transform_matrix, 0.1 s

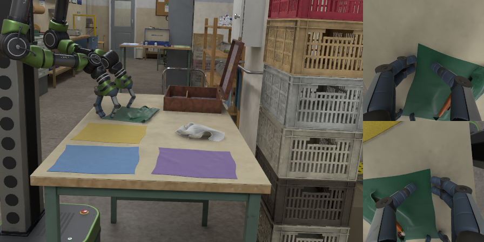R 320 -89 867, 2 0 -100, -96 29 -1, 28, tips 0 -23 146, 12 22 146, -12 22 146. L 361 121 867, 1 0 -100, 100 1 1, 29, tips 0 23 146, 12 -22 147, -12 -23 147. Base. Camera 666 -1804 1286, -1 97 -25, 100 2 5
right matrix: -0.286 -0.958 0.015 0.320 -0.958 0.286 -0.002 -0.089 -0.003 -0.015 -1.000 0.867; gripper: 0.028; thumb: 0.000 -0.023 0.146; index: 0.012 0.022 0.146; middle: -0.012 0.022 0.146
left matrix: -0.013 1.000 0.013 0.361 1.000 0.013 -0.004 0.121 -0.004 0.013 -1.000 0.867; gripper: 0.029; thumb: 0.000 0.023 0.146; index: 0.012 -0.022 0.147; middle: -0.012 -0.023 0.147
base: 0.000 0.000 0.000

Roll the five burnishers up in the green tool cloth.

right matrix: -0.287 -0.958 0.014 0.320 -0.958 0.287 -0.002 -0.089 -0.002 -0.014 -1.000 0.865; gripper: 0.029; thumb: 0.000 -0.022 0.146; index: 0.012 0.021 0.147; middle: -0.012 0.021 0.147
left matrix: -0.014 1.000 0.012 0.360 1.000 0.014 -0.005 0.121 -0.005 0.012 -1.000 0.865; gripper: 0.027; thumb: 0.000 0.021 0.146; index: 0.012 -0.020 0.147; middle: -0.012 -0.020 0.147
